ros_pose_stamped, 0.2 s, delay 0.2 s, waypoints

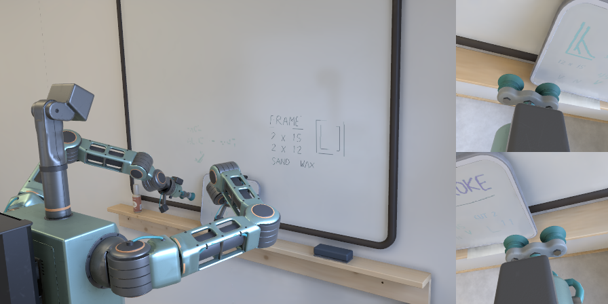R 713 -99 1113, 87 5 -49, 4 -100 -2, 40. L 718 199 1108, 87 -1 -50, -1 -100 0, 40. Camera -584 -1061 1592, 77 62 -17, 62 -78 -4
right_pose: {position: {x: 0.7129, y: -0.0992, z: 1.1128}, orientation: {x: -0.863, y: -0.012, z: -0.505, w: 0.021}}
right_gripper: {position: 0.0400}
left_pose: {position: {x: 0.7179, y: 0.1990, z: 1.1075}, orientation: {x: 0.866, y: -0.006, z: 0.499, w: 0.002}}
left_gripper: {position: 0.0400}

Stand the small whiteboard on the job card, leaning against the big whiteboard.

right_pose: {position: {x: 0.7134, y: -0.0994, z: 1.1123}, orientation: {x: -0.863, y: -0.012, z: -0.505, w: 0.021}}
left_pose: {position: {x: 0.7193, y: 0.1986, z: 1.1076}, orientation: {x: 0.865, y: -0.004, z: 0.501, w: 0.002}}
